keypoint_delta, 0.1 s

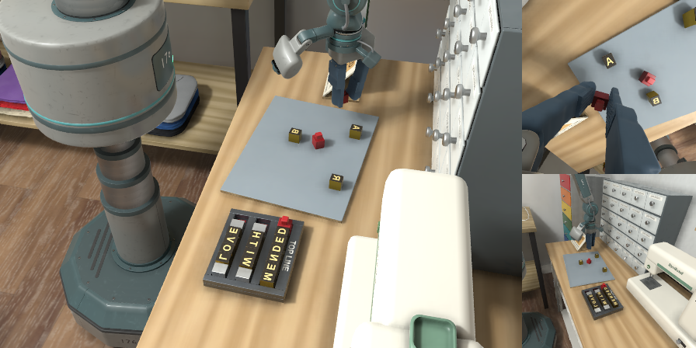R 151 740 981, 1 100 0, -90 1 -44, 23. Camera 1581, -2 70 71, 100 2 0

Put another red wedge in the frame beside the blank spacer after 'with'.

R483501468481499481517499518
